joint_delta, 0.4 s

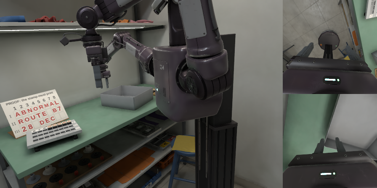R joints -37 129 -53 54 13 66 -123, 321 -779 144, -2 0 -100, -92 39 2, 38. L joints 166 9 -124 105 -49 68 -172, 376 7 343, 0 0 -100, 0 -100 0, 110. Torso joints 667. Base. Camera 388 686 469, -23 -93 -27, -96 26 -8

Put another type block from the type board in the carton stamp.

R503503498505500498500500 L501502500502500499499500 B490451359
